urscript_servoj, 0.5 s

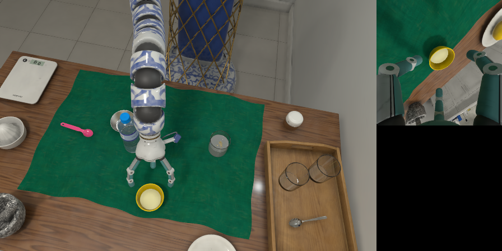R joints 10 23 -16 11 -14 -30 3, 1010 0 114, 44 10 -89, 87 19 45, 105, tips 0 -47 147, 59 34 147, -59 34 147. Torso joints 457. Camera 1280 133 986, -47 -6 -88, -20 98 5
servoj([0.1666, 0.4008, -0.2868, 0.1994, -0.2512, -0.5238, 0.0551])
rq_move(66)
set_thumb([0.000, -0.047, 0.147])
set_index([0.059, 0.034, 0.147])
set_middle([-0.059, 0.034, 0.147])
set_torso([0.457])

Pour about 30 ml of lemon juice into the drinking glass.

servoj([0.1763, 0.4042, -0.2941, 0.1978, -0.2528, -0.5257, 0.0596])
rq_move(67)
set_torso([0.430])
